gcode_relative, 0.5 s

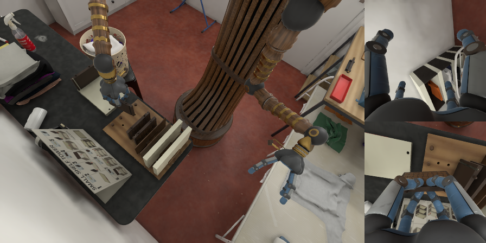R 708 -137 918, 0 0 -100, 35 94 0, 20, tips 0 -20 178, 19 -2 178, -1 20 179, -21 2 178. L 380 664 999, 81 14 -57, -40 -59 -70, 195, tips 0 110 179, 110 0 179, 0 -110 179, -110 0 179. Base. Camera 823 462 1803, -34 -29 -90, -80 60 10

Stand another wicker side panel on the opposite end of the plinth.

T1 G91 G1 X5.3 Y-39.6 Z-0.2 A0.0 B0.0 C-39.5 S5.8
T1 M100 (index) 0.1 1.0 -0.7
T1 M100 (middle) 1.0 0.0 -1.0
T2 G91 G1 X0.0 Y-0.3 Z0.2
